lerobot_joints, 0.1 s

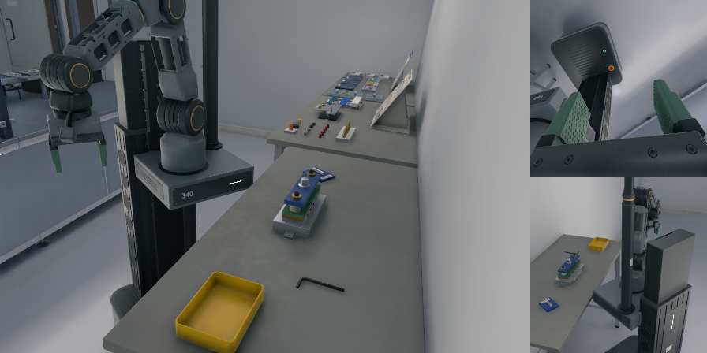R joints 60 7 113 0 60 -53, 249 -332 197, -1 0 -100, -12 -99 0, 77. Torso joints 500. Base. Camera 1076 -477 520, -71 57 -41, 60 79 6
{"j1.pos": 60.2, "j2.pos": 6.7, "j3.pos": 113.2, "j4.pos": -0.4, "j5.pos": 60.2, "j6.pos": -52.8, "grip.pos": 82, "t1.pos": 500.4, "forward.pos": 0.0, "left.pos": 0.0, "turn_left.pos": 0.0}

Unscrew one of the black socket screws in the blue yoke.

{"j1.pos": 50.9, "j2.pos": 8.1, "j3.pos": 112.2, "j4.pos": 0.0, "j5.pos": 59.4, "j6.pos": -30.0, "grip.pos": 44, "t1.pos": 500.4, "forward.pos": 0.1, "left.pos": 0.0, "turn_left.pos": 0.0}
